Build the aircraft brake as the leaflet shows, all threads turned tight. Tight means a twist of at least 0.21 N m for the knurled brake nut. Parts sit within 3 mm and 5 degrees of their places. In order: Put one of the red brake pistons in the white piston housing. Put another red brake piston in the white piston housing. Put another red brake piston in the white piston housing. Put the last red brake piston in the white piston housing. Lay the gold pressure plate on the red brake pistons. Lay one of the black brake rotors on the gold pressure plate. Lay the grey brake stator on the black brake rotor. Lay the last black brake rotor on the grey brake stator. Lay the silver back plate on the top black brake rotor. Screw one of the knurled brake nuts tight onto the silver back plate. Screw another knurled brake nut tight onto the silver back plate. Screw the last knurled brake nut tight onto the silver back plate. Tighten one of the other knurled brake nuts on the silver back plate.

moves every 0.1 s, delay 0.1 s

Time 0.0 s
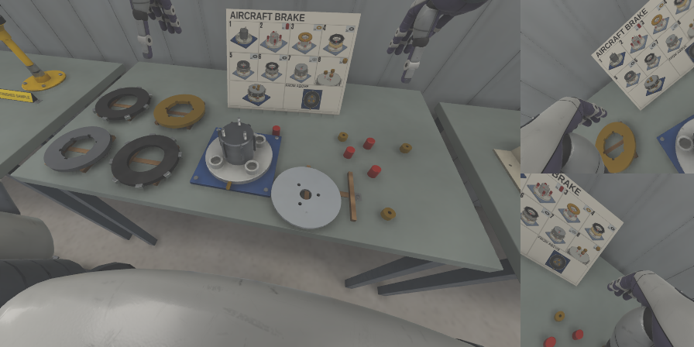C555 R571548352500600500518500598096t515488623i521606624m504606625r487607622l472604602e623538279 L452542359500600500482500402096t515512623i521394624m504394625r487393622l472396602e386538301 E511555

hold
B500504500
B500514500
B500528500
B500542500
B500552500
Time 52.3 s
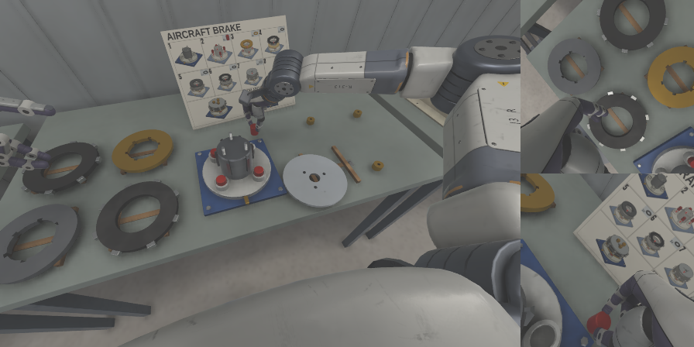C553 R495599371500600500435500576009t514529624i515563625m506544566r490541558l478541553e590540328 L410557308573564523561423520096t515512623i524395624m506394625r490460566l478461560e367524224 E483553

R492491458500491500500m500501498r500501499l500501498
R494508468499493499500
R497515482
R499513494r500501499
hold
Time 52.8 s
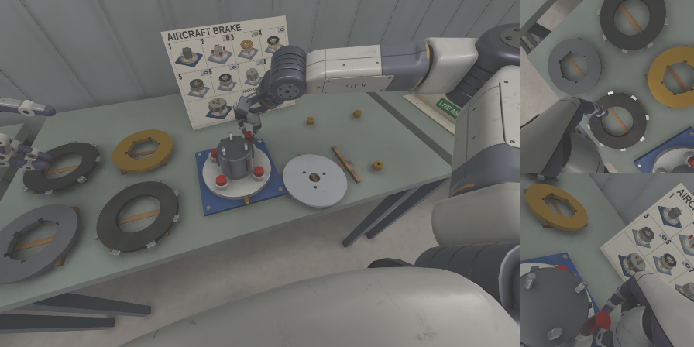C553 R492595355500600500426500567009t514529624i515563625m507545563r490542557l478542551e593537326 L410557308573564523561423520096t515512623i524395624m506394625r490460566l478461560e367524224 E483553

R500502500
hold
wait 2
R499500501
R498501502
R498503502
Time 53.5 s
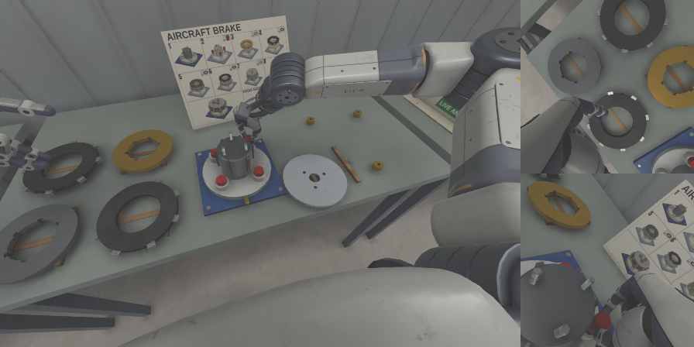C553 R492597355500600500426500567009t514529624i515563625m507545563r490542556l478542551e592538326 L410557308573564523561424520096t515512623i524395624m506394625r490460566l478461560e367524224 E483553

R499505501
R500506500
R500506500
R500506500
R500506500
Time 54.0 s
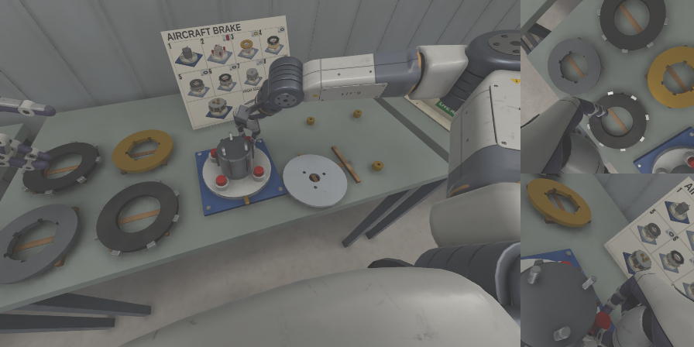C553 R492600355500600500426501567009t514529624i515563625m507545563r490542556l478542551e592539327 L410557308573564523561424520096t515512623i524395624m506394625r490460566l478461560e367524224 E483553

R500506500
R500508500
R500507501
R500505500
R500505500
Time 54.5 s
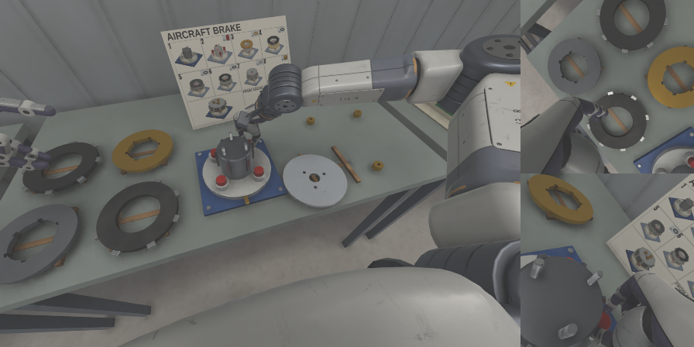C553 R492603355500600500426501567009t514529624i515563625m507545563r490542556l478542551e592540327 L410557308573564523561424520096t515512623i524395624m506394625r490460566l478461560e368524224 E483553

R500506500
R500507500
R500507500
R500509500500500500500t508541480r499501500
R500511500
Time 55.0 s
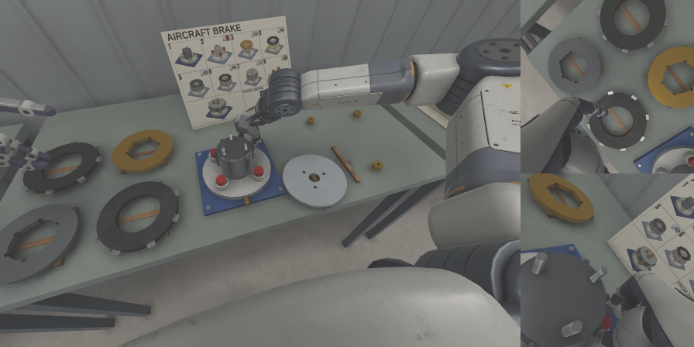C553 R492604355500600500426500567009t514529624i515563625m507545563r490542556l478542551e591541328 L410557308573564523561424520096t515512623i524395624m506394625r490460566l478461560e367524225 E483553

R500513500
R500514500t506541480
R500514500
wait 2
Rt503522493i504478492
R500512500t501500500i500499500
R501507500t500498500i500502500
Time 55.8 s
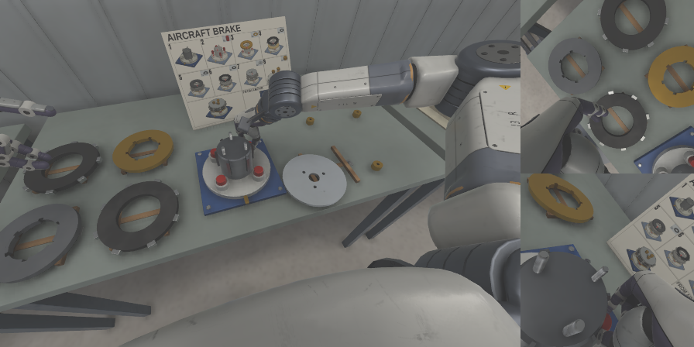C553 R492605356499600501426499567010t514529624i515562625m507545563r490543556l478542551e591542328 L410557308573564523561423520096t515512623i524395624m506394625r490460566l478461560e367525225 E483553

R501499499498501500500t500497500i499505500
R501487499497505501500t501492499i500512500m500500502r500499502l500499501e502490498
R499473500495511503500t501486500i500518500m500500504r500500504l501497503
R499465499494515504500t501490500i500512500m500500506r500499505l500499504
R498465499493517505500t501495500i500505500m500500506r500499503l501499503
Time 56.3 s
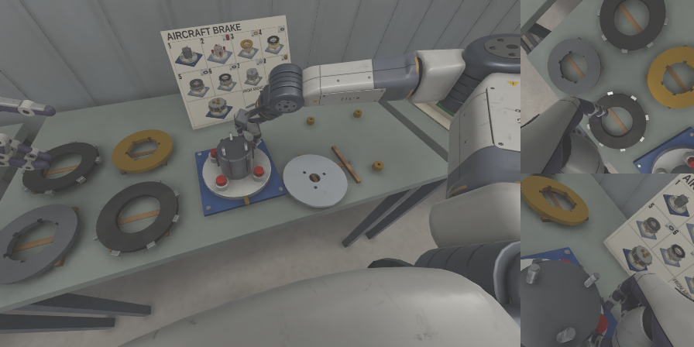C553 R492600355498600497430500572025t514519624i515573625m507545565r490542558l478541552e592539327 L410557308573564523561424520096t515512623i524395624m506394625r490460566l478461560e367524224 E483553

R499466499493518505500m500500506r501497504l501499506
R499467500493518505500t500501500m500499505r500498504
R499467499493518505500
R498468498493518505500r500500502
R498467498493518505500r500500502e496482497
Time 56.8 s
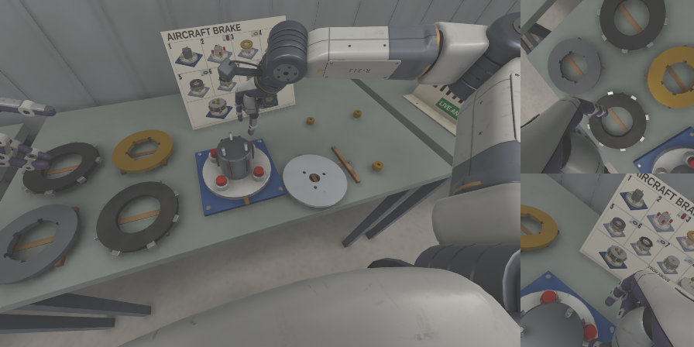C553 R491584354487598488455505589031t515515624i515579625m507544573r490540564l479539559e592533326 L410557308573564523561424520096t515512623i524395624m506394625r490460566l478461560e367524224 E483553

R498469499493517505500
R498473499493517506500m500500501
R498478498493518506500
R497484497493518505500
R496489496493518505500
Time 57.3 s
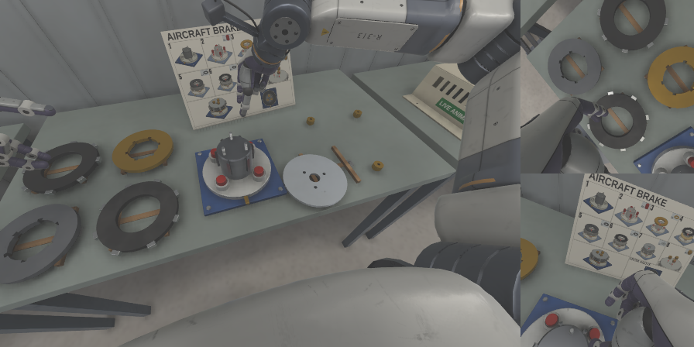C553 R489569353473595482482513598031t515515624i515579625m507544574r490540566l479539559e590526325 L410557308573564523561423520096t515512623i524395624m506394625r490460566l478461560e368524224 E483553

R495494495494518505500
R495497495494518506500
R495500495493518506500
R495501495493517506500
R495501495494515505500
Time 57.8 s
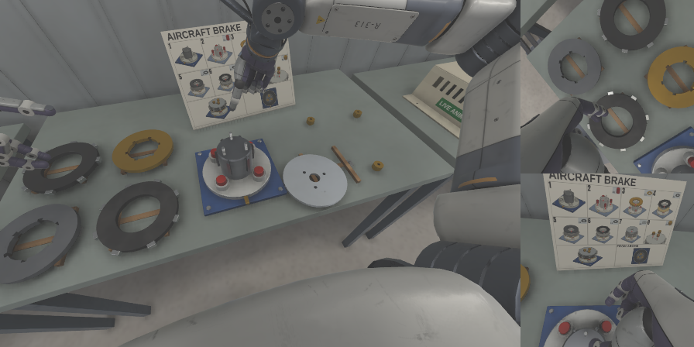C553 R487566351459589482511524596031t515515624i515579625m507544575r490540566l479539559e587524325 L410557308573564523561423520096t515512623i524395624m506394625r490460566l478461560e368524224 E483553

R495501496495513504500
R497500498497508502500
hold
hold
hold
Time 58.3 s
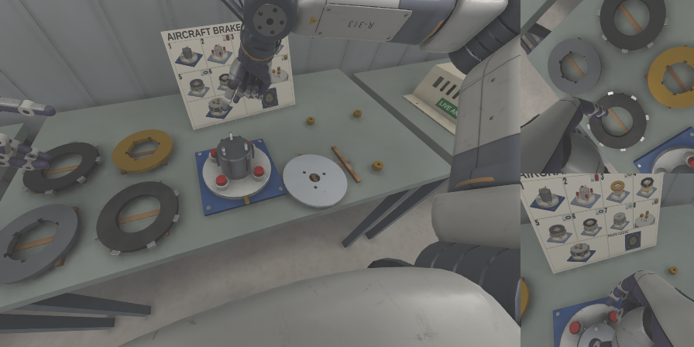C553 R485566349451586484527532591031t515515624i515579625m507544575r490540566l479539559e584523326 L410557308573564523561424520096t515512623i524395624m506394625r490460566l478461560e367524224 E483553

Rt500499501i500501501
Rt500494501i501508501m499501511
Rt500484501i504514501m498512532
Rt500477499i505522499m499541547
Rt500479498i506520498m500554539
Ri505513498m502550519
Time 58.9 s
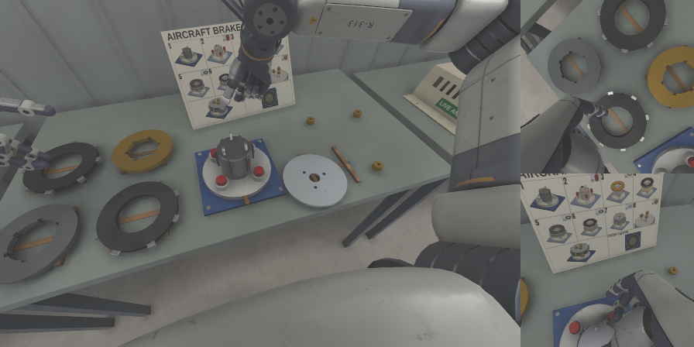C553 R485566349451586484526532591069t515497625i519597626m504565616r490540566l479539559e584523326 L410557308573564523561423520096t515512623i524395624m506394625r490460566l478461560e368524224 E483553

Ri504505499m502528503
Rm501513500
Rm500505500
R500498500t500511501i500488501m500489500 L500499501t500489501i500515501m500512500
R499495500499502501500t500515501m500488499 L501496503500501500500
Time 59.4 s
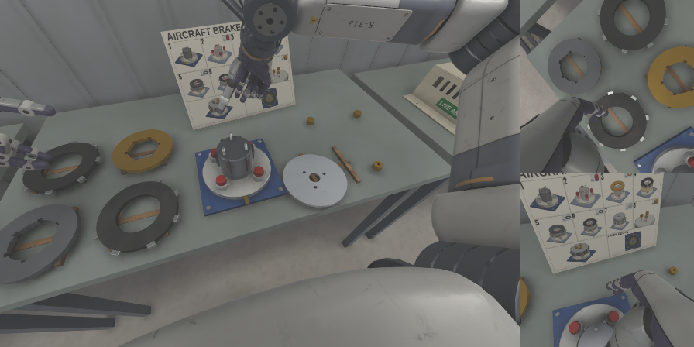C553 R485566349451586484526532591096t515489623i524606624m506606626r490540566l479539559e584523326 L410557308573564523561423520096t515512623i524395624m506394625r490460566l478461560e368524224 E483553

R498492501498505502500i500487500 L503493510501502500500t500487501i500513500m500512500
R497491503496510503500t500503500i500499500m500499500e494492499 L505494520502504500500t500495500
R496491505495514504500t501518500i500490501m500490500r500501498l500501499 L507496529502506500500t500495500m500505500
R495493505494516505500t500508500i500496500m500496500r500501500l500501500 L509497536502508500500t500494500i500503500m500502500r500500499
R494494505494516505500t501521499i499489500m500490500r500501498l500501498 L510497537503508500500t500484500i499508500m500507499r500500497l501499498
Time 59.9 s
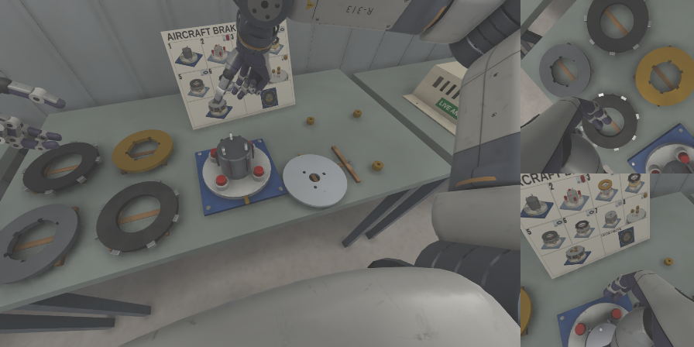C553 R483562351445583487538538584065t515509625i524589626m506590625r490540565l479539559e583521326 L412555317574564520562423514073t515498624i524411625m506409625r490460566l478461560e369522231 E483553

R495493505494516505500t500492499i500502499m500501500r500500501l500500501 L510497536503508500500t500499500i500499500m500501500r500499500l501500500
R495493504494514504500t500490500 L508498530503507500500i500497500r500500501
R496494503495512504500 L505499521502505500500l500500501e509494518
R497497502497508503500 L503499512
L501499505
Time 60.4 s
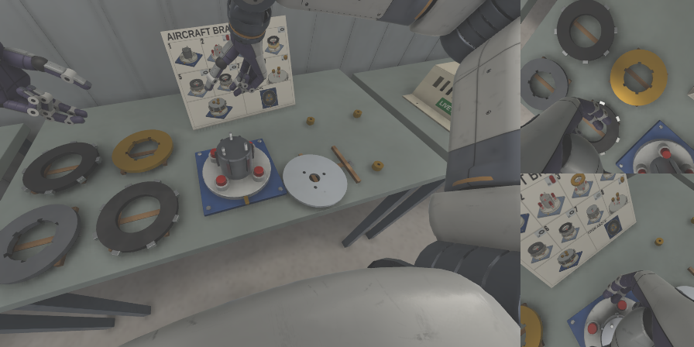C553 R481559353437577494553549569069t515505625i524589625m506589625r490540566l478539560e579519326 L416554331576563513563423504069t515495624i524411625m506411625r490460566l479461560e375519245 E483553

R499500500500501500500
hold
hold
B500501500
B500508500
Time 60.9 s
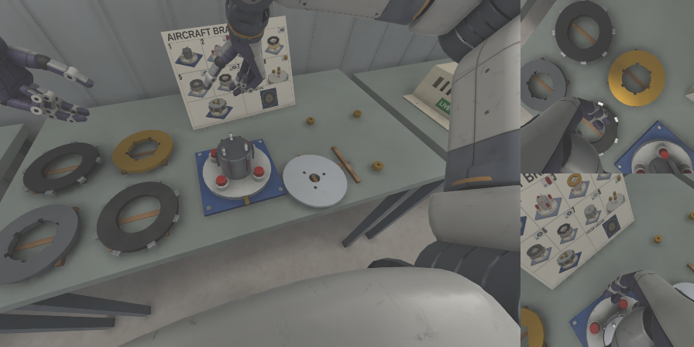C553 R480559353436577495554549568069t515505625i524589625m506589625r490540566l478539560e578519326 L416554332576563514563423504070t515495624i524411625m506411625r490460566l479461560e376518246 E483553

B500521500
B500536500
R495499498 B500549500
B501557500
B501560500
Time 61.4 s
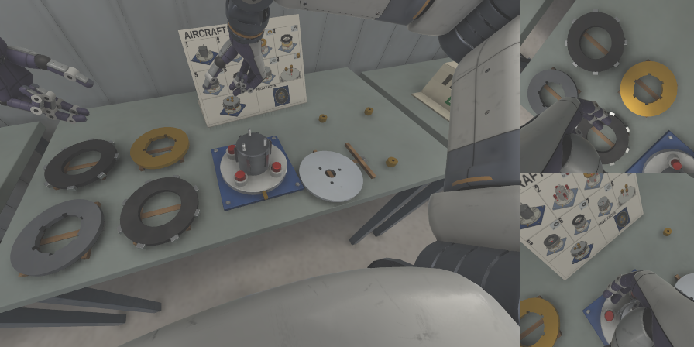C553 R480558353436577495554550568069t515505625i524589625m506589625r490540566l478539560e581519327 L416554331576564514564423504070t515496624i524411625m506411625r490460566l479461560e378518247 E483553

B500557500
B500550500
B500539500
B500525500
B500510500
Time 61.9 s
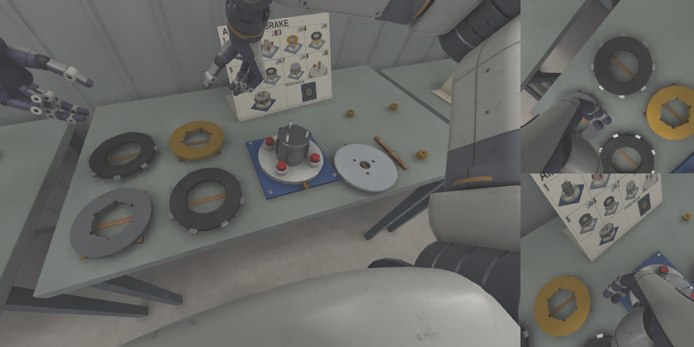C553 R480558353437577495554549568069t515505625i524589625m506589625r490540566l478539560e581519327 L416554332576563514563423504070t515496624i524411625m506411625r490460566l479461560e378518247 E483553

hold
hold
hold
hold
hold
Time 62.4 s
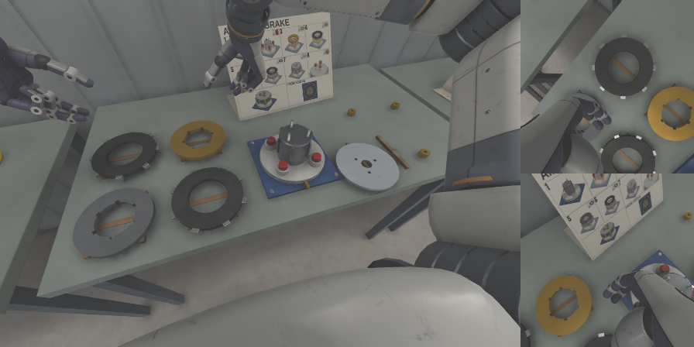C553 R480558353436577495554550568069t515505625i524589625m506589625r490540566l478539560e578519326 L416554331576563514564423504070t515496624i524411625m506411625r490460566l479461560e375518246 E483553

hold
hold
hold
hold
hold
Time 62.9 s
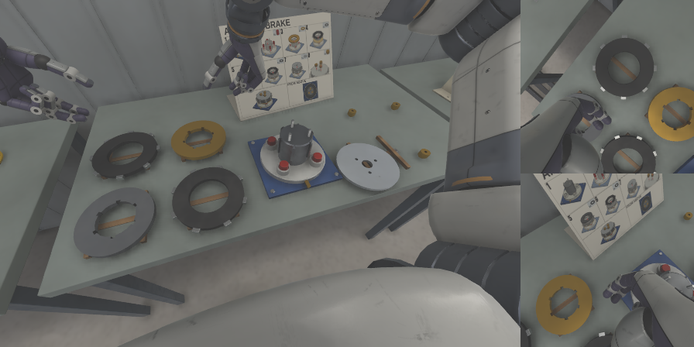C553 R480558353436577495554549568069t515505625i524589625m506589625r490540566l478539560e578519326 L416554332576563514564423504070t515496624i524411625m506411625r490460566l479461560e375518246 E483553

R499498501500501500500 L500498501
R499499502499503501500 L501497504500501500500
R497509505497508503500 L504507514501503500500
R494521508494514504500 L506521524502505500500
R492530510493517505500 L508532533503507500500
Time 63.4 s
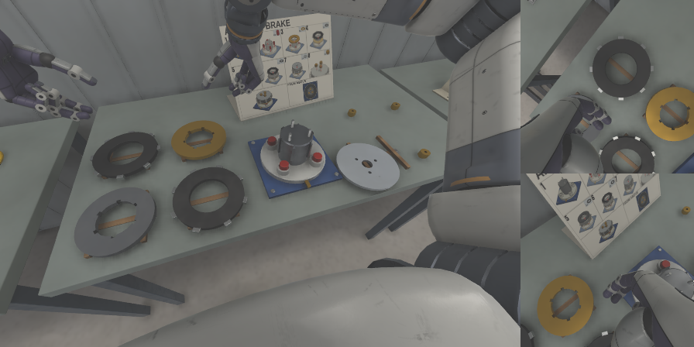C553 R479560354434575497558552563069t515505625i524589625m506589625r490540566l478539560e577519327 L417555335576563512564423502070t515496624i524411625m506411625r490460566l479461560e376518249 E483553

R492532511493518505500 L509537538503508500500
R493533510493518506500 L510539540503509500500
R493532509493518506500 L511539539503509500500
R493532510494517506500 L511539539503509500500
R492531510494517505500 L510540539504508500500e522519534
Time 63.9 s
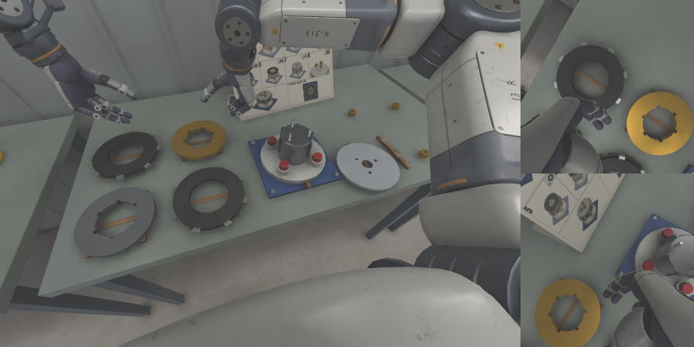C553 R475575359429569509567564536069t515505625i524589625m506589625r490540566l478539560e573526331 L421573353578563504563423489070t515496624i524411625m506411625r490460566l479461560e382526264 E483553

R491531510493517505500 L510540539504508500500
R491531509493518505500 L510539539504508500500
R492532509494518506500e489514505 L509535536503508500500
R493531509494517506500 L508532531503506501500
R495524507496512504500 L505524520502504501500
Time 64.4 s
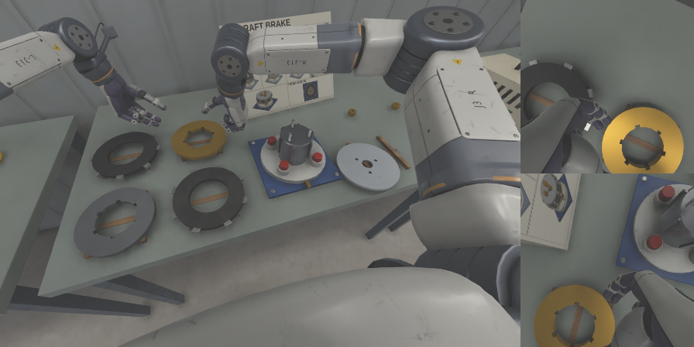C553 R471591364427565523568573508069t515505625i524589625m506589625r490540566l478539560e567534334 L426591371578562496560423476070t515496624i524411625m506410625r490460566l479461560e396537282 E483553

R497517503497506502500 L503516510
R499509500 L500507503
hold
hold
hold
R499504500 L501504500
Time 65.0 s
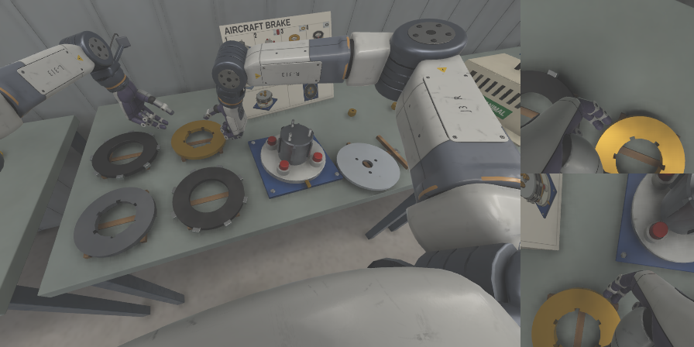C553 R470597366428564527566575500069t515505625i524589625m506589625r490540566l478539560e565538335 L427597375577563495560424474070t515496624i524411625m506410625r490460566l479461560e402543287 E483553

R499509500 L502509500
R498518500 L503517499
R498523501 L504522500
R498522500 L504521500
R499516500500501501500 L503515500
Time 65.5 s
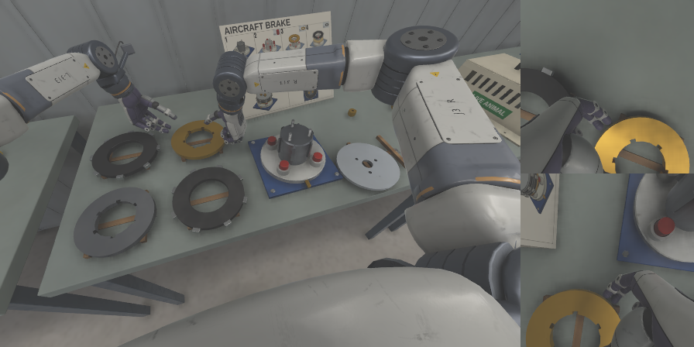C553 R469603366428564527566575500069t515505625i524589625m506589625r490540566l478539560e564541335 L428603375577563495560424474070t515496624i524411625m506410625r490460566l479461560e401545287 E483553

R499508500 L502507499
R498503500500500500500 L503503499
R496500501 L504500499
R493500501 L506500499
R489500503 L510500498
